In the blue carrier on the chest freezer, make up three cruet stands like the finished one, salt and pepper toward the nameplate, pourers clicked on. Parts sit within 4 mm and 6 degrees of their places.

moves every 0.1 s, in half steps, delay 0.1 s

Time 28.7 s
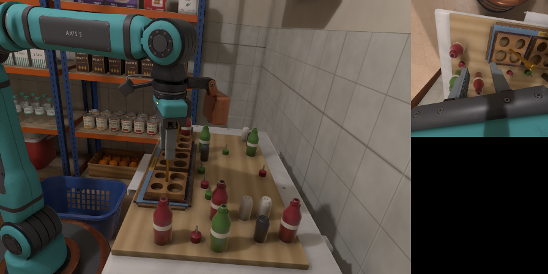C524 R484570377500600501473499596040

R504576413498554502500
R501560448498532500500
R499536478498516500500
hold
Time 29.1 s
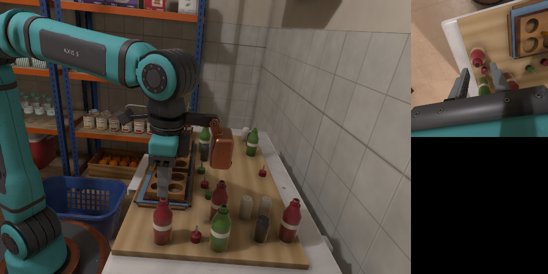C524 R485582363500600501503499600040

hold
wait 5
R498498502
hold
hold
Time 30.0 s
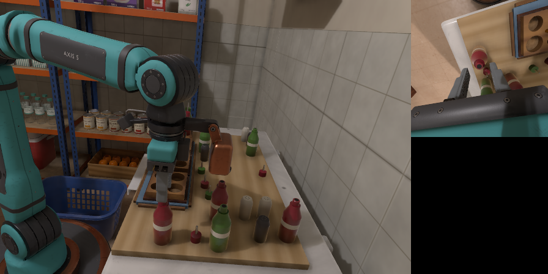C524 R485583362500600500504500600040

R498506502
R498514502
R498524502
R498526502
R498524502
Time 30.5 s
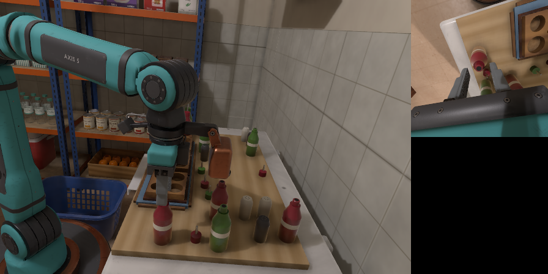C524 R485586362500600500504500600040

R498518502
hold
hold
hold
